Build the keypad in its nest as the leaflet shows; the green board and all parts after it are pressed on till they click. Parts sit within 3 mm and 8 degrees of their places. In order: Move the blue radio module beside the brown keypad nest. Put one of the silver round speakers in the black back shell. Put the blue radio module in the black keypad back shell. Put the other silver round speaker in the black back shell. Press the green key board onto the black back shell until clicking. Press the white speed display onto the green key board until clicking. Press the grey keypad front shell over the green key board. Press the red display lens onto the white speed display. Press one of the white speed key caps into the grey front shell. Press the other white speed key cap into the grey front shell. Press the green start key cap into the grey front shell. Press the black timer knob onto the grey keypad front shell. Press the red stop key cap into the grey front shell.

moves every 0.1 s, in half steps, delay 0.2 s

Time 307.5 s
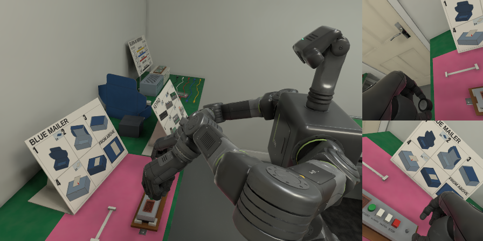C526 R495649463496600500401496515016t515525624i515569625m507544574r490540566l479538558e553622533 L493627391501600500597499522010t514470624i515435625m507455563r490457556l478458551e533565323

R540456604 L497538599500530498500
R542454603502496498500 L497538595500526498500
R542452605502494498500 L494540594502524498500
R542452603499494496500 L494540594502520500500e458518582
R544450601499496496500 L497540595502518500500e463516586
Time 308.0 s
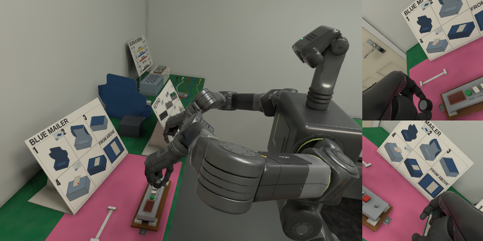C526 R505638489498600500401498511016t515525624i515569625m507544574r490540566l479539560e574613553 L492637416503600498600497498010t514470624i515435625m507455563r490457556l478458551e521568341

R540456588499496496500e595444546 L500540593500516500500
R532466574500496498500 L500542591502514500500
R519476550 L498542591502514500500
R509490523 L500544593502514500500
L502544589500512500500
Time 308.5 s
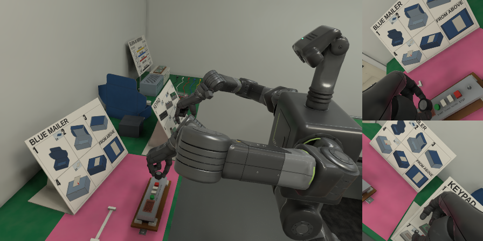C526 R515628513500600499400500507016t515525624i515569625m507544574r490540566l479539560e596600564 L491649442504600498598496483010t514470624i515435625m507455563r490457556l478458551e513573363

L500548577500510500500
L499548555502506500500
L500542528
L501530508
hold
